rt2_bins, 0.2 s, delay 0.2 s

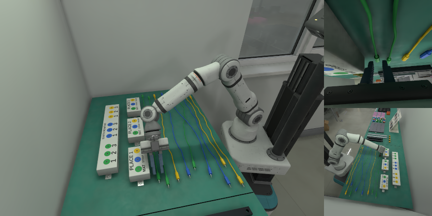R 536 423 830, -22 71 -67, -96 -28 1, 20. Base. Camera 471 822 1424, 9 -81 -59, -99 -10 -1

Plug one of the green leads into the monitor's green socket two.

0 128 129 124 128 128 130 209 128 128 128
